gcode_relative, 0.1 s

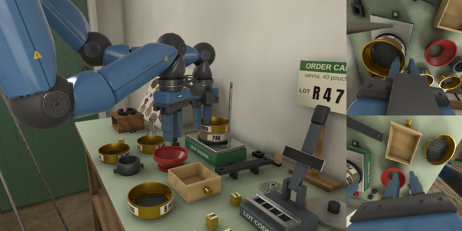R 434 -82 133, 0 0 -100, -89 -46 0, 30. L 590 5 112, 0 0 -100, -100 0 0, 26. Base. Camera 147 -641 361, 45 85 -27, 88 -47 -2

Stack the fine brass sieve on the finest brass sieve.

T1 G91 G1 X-8.6 Y11.8 Z-4.6 A0.0 B0.0 C2.5 S29.5
T2 G91 G1 X-2.8 Y5.4 Z12.5 A0.0 B0.0 C1.0 S29.5
